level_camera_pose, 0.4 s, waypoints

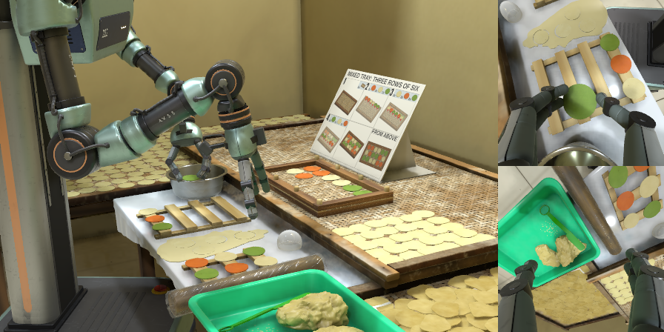R -5 424 1286, 20 98 -2, 11 0 99, 126, tips 0 -75 146, 12 74 147, -12 74 147. L -187 542 1871, 9 87 -49, -99 10 1, 43, tips 0 30 145, 12 -26 146, -12 -33 147. Base. Camera 653, -1 27 96, 100 5 0
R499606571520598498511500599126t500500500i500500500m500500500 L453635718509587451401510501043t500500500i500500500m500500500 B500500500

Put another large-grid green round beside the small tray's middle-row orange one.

L494631720530586460411511456029t500494499m500509499
